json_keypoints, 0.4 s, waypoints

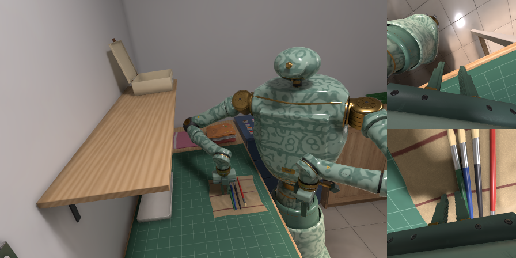R 299 -257 801, 0 0 -100, -58 81 0, 15. L 324 112 872, -1 0 -100, 100 -7 -1, 30. Base. Camera 1076 223 1606, -70 -56 -43, -57 81 -13
{"right": {"points": [299.2, -257.2, 920.9, 309.4, -271.4, 800.9, 289.1, -243.2, 800.9]}, "left": {"points": [324.9, 113.0, 992.1, 348.9, 110.7, 872.0, 299.4, 114.2, 872.2]}, "base": [0.0, 0.0, 0.000]}

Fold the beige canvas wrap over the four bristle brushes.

{"right": {"points": [280.7, -230.8, 922.6, 290.8, -244.9, 802.6, 270.5, -216.7, 802.6]}}
